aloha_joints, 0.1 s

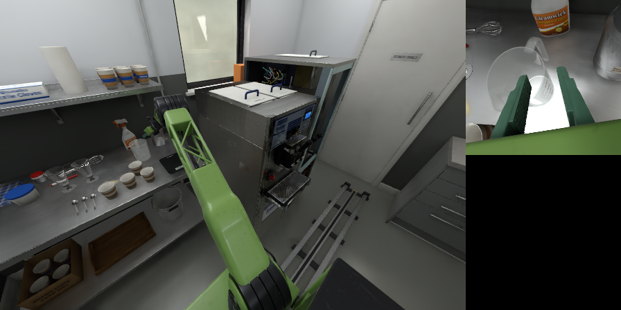R joints 8 59 62 -114 -36 -86, 1237 -33 176, 64 46 -62, 53 -84 -8, 38. Torso joints 725. Base. Camera 6 138 762, 61 -52 -59, -65 -76 0
[0.139, 1.027, 1.081, -1.992, -0.634, -1.499, 0.36, 0.725, 0.000, 0.000, 0.000]

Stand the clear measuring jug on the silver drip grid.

[0.120, 1.078, 1.007, -2.068, -0.624, -1.406, 0.36, 0.725, 0.000, 0.000, 0.000]
